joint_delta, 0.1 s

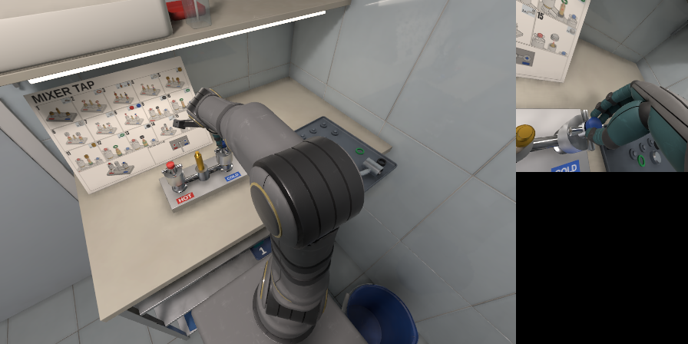R joints 47 -2 42 114 -31 41 62, 477 -83 133, 5 5 -100, 69 -73 0, 15, tips 13 24 104, 20 51 106, 6 53 106. Torso joints 464. Base. Head -34 50. Camera 3 115 592, 53 -36 -76, -56 -83 0

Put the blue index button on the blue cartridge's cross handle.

R499501501504496497505485t502508498i499495499m500498499 B500500500 E499500
